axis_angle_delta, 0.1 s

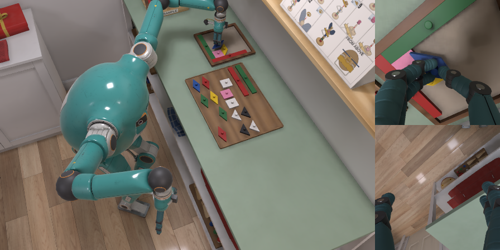R 407 -452 247, 0 0 -100, 0 100 0, 126, tips 0 -75 146, 12 74 147, -12 74 147. L 366 607 58, 0 0 -100, 2 100 0, 2, tips 0 9 146, 12 -8 147, -12 -11 146. Base. Camera 620 -884 1443, -16 54 -82, 96 26 -1

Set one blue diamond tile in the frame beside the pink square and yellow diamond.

left position: 0.0 -0.1 -1.2; rotation: -0.04 0.04 1.00 0.5; gripper: 0.0; thumb: 0.0 -0.2 -0.1; index: 0.0 0.1 -0.1; middle: 0.0 0.1 0.0
base: 0.0 0.0 0.0
